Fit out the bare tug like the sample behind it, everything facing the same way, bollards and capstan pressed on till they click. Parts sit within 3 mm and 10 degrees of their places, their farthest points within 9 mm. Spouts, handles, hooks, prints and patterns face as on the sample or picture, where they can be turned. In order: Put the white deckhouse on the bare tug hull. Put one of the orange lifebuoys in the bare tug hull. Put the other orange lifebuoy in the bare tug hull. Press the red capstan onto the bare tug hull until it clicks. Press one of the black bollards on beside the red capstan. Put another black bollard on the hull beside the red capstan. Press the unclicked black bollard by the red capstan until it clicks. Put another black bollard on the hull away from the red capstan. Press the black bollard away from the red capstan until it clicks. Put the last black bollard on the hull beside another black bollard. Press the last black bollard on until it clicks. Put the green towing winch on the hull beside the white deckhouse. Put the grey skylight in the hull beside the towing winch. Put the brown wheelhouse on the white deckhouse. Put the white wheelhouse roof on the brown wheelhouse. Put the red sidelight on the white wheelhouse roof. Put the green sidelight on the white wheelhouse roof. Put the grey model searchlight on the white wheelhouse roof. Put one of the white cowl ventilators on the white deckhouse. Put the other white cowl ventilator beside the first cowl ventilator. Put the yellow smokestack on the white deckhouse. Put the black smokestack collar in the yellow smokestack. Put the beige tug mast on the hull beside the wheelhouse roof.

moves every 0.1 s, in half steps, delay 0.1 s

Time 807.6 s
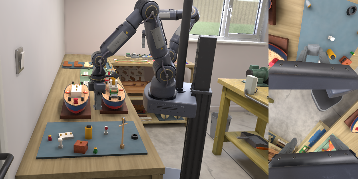C517 R534567748500600500442500419110e603503712 L463617548500600500532499405035e515501558

L468478606501506502500
L466478607500506500500e486500521
L465478603500504500500
L463480604502504499500
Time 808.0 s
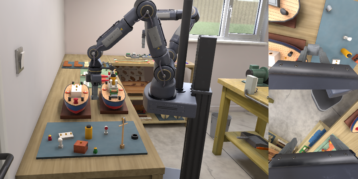C517 R534567748500600500442500419110e603503712 L456612572501600499528499404035e513500565

L461480604503506501500
L462482602501506502500
L459482605500506500500
L459484603500504500500
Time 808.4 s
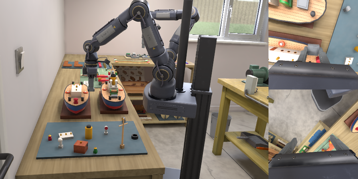C517 R534567749500600500442500419110e603503712 L447608594500600499525499403035e506502573

L457484603500504500500
L458486601501504502500
L456486602503506501500
L456490600
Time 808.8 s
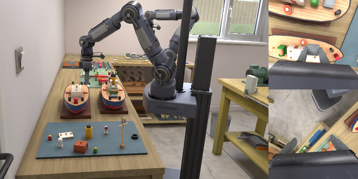C517 R534567749500600500442500419110e603503712 L438605616500600500521500402035e497506584

L453494598500504500500
L452498601500504500500
L451504599501504502500
L450514595501504502500
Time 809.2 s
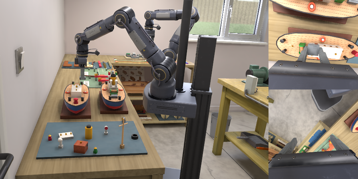C517 R534567749500600500442500419110e603503712 L428605636501600499519499402035e488514597

L451526593501504502500
L460540575
L470548558503502501500
L481548533
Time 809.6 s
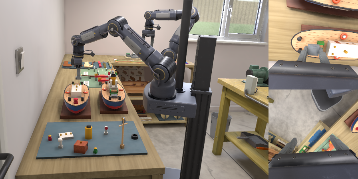C517 R534567749500600500442500419110e603503712 L420613653501600500517499401035e480527610

L491538513
L498520501
hold
hold
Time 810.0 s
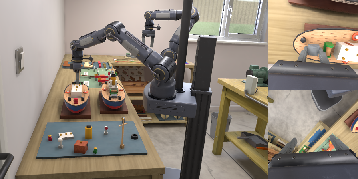C517 R534567749500600500442500419110e603503712 L419618655500600500517500401035e478530612

hold
hold
hold
L503498495
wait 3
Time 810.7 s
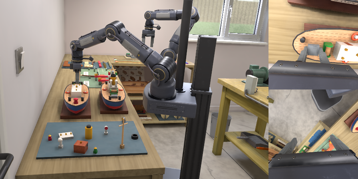C517 R534567749500600500442500419110e603503712 L419618655500600500517500401035e478530612

L501506497
L501514497
L501518497
L501514497
L501512497
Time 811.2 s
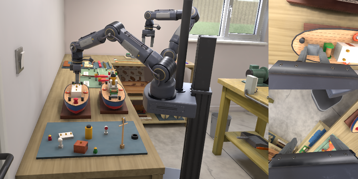C517 R534567749500600500442500419110e603503712 L419621654500600500517500401035e477531612

L501510497
L501510497
L501508497
L501508497
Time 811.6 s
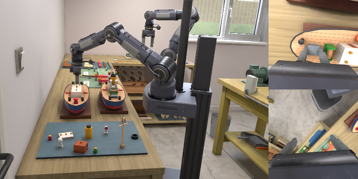C517 R534567749500600500442500419110e603503712 L419623654500600500517500401035e477532612

L502506499
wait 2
L501502497
L501500497500500500510
hold
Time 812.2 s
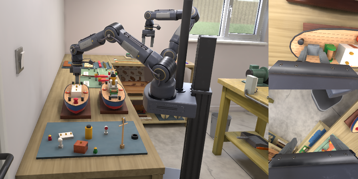C517 R534567749500600500442500419110e603503712 L419623654500600500517500401035e477533612

hold
L504498499
L504494499
L502480499
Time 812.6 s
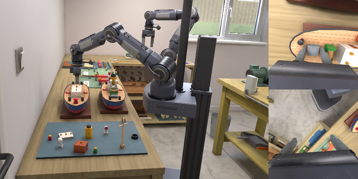C517 R534567749500600500442500419110e603503712 L419624654500600500517500401045e477533613

L501460496
L504434480
L510420459500498500517
L517428428500490500500
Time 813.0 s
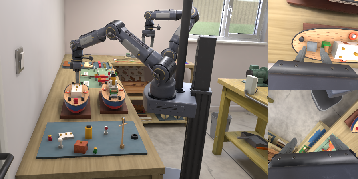C517 R534567749500600500442500419110e603503712 L419614652500600500517500401045e479529611

L523454405500484500500
L526476387500480500500
L527492385499478498500
L528500382499476498500
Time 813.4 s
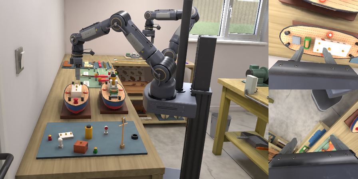C517 R534567749500600500442500419110e603503712 L423606633500600500528500404062e485517599

L527504383500476500500
L527504385500474500500
L527504385500474500500
L527504385500472500500
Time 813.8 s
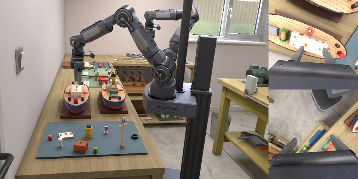C517 R534567749500600500442500419110e603503712 L429607606500600500546500411062e493509583

L528504382498472501500
L527506385499472498500
L527506385499472498500
L527506385500470500500
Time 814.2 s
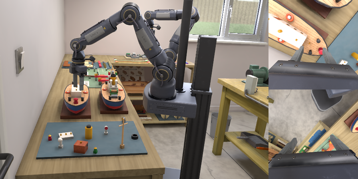C517 R534567749500600500442500419110e603503712 L434608582501600500564500423062e498506574

L528506387498470501500
L528508387500472500500
L527510385500472500500
L526510387500472500500
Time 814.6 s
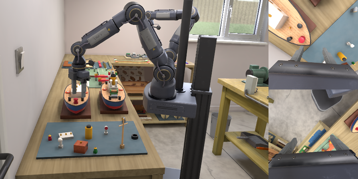C517 R534567748500600500442500419110e603503712 L439610559500600501578500437062e502506566

L527510385498470501500
L528512387498472501500
L528514387500474500500
L528516387500474500500
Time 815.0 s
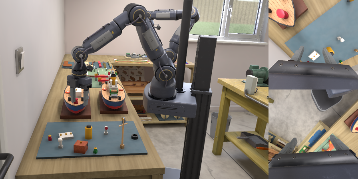C517 R534567748500600500442500419110e603503712 L444613535500600500589500454062e503508559

L526518387500474500500
L528522387500474500500
L526526387500476500500e489536451
L527530391498478501500
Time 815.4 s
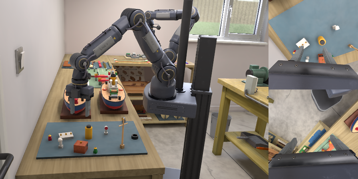C517 R534567748500600500442500419110e603503712 L449617512500600501596500472062e500514550

L526534396498482501500
L523540405498484501500
L519542419500488500500
L513536448500494500500
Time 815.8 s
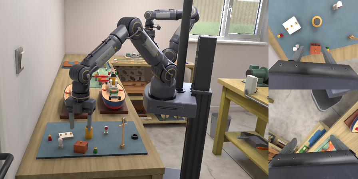C517 R534567748500600500442500419110e603503712 L453625492501600500599500483062e497524541

L509530470
L505516488
L501506497
hold
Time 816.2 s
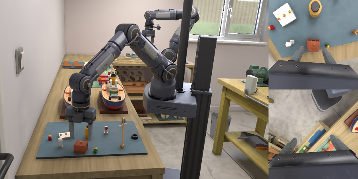C517 R534567748500600500442500419110e603503712 L454630488501600500599499484062e496528538

hold
hold
hold
L503498501
L503498503
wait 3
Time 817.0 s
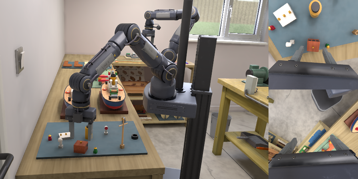C517 R534567748500600500442500419110e603503712 L454630488501600500599499484062e496528538

L501522502
L501542502
L503548501
L502534499
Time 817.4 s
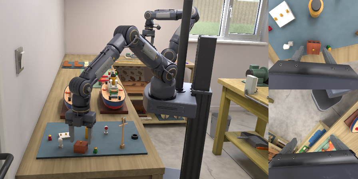C517 R534567748500600500442500419110e603503712 L454635488501600500599499484062e495530537

L503520501
L501510502
hold
L502500499
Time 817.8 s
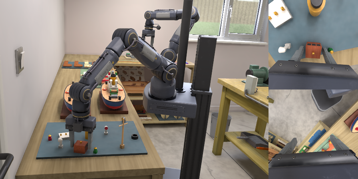C517 R534567748500600500442500419110e603503712 L454640488501600500599499484062e493533536

L502498499499500503460
L503498501501500502460
L501498502500500500460
L501498502500500500460
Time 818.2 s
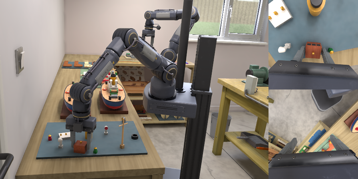C517 R534567748500600500442500419110e603503712 L454640488500600500599500484046e494533536

L501498502500500500490
L503498501500500500490
L502498499500500500490
hold
hold
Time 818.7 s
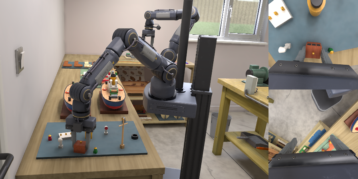C517 R534567748500600500442500419110e603503712 L454640488500600500599500484045e493533536

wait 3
L501480502
L500458506
L496432522498506501500
L494422542500514500500
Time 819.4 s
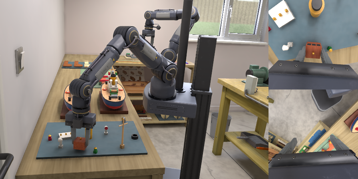C517 R534567748500600500442500419110e603503712 L454633490500600500598500483045e495528538

L489424558500526500500
L488444562500534500500
L487462565500538500500
L485472561501538497500
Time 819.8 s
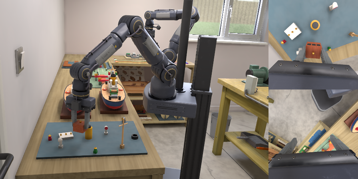C517 R534567748500600500442500419110e603503712 L451621500500600500593500464045e499520544

L487480559501538497500
L488484556500538500500
L489484554501538502500
L488484556500540500500
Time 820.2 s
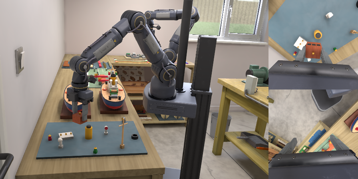C517 R534567748500600500442500419110e603503712 L448617514500600500578500438045e502513549

L489486552500538500500
L489488552500538500500
L490486549502538499500
L490486549500538500500
